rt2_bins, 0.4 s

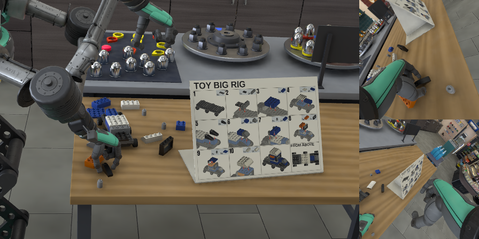R 500 -131 416, 0 0 -100, 96 29 0, 36, tips 15 12 112, 15 82 114, 6 43 74, -10 40 66, -21 39 59. L 389 -77 18, 1 0 -100, -91 -42 -1, 16, tips 15 -25 124, 15 -69 125, 6 -44 74, -10 -40 66, -22 -39 60. Base. Camera 344 -1588 969, 14 88 -46, 99 -12 8

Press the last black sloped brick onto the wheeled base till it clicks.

0 128 128 128 128 128 128 157 128 128 128 128 128 128 128 128 128 128 128 128 128 128 128 128 128 128 128 128 128 233 128 124 128 128 133 128 128 128 128 128 128 128 128 128 128 128 128 128
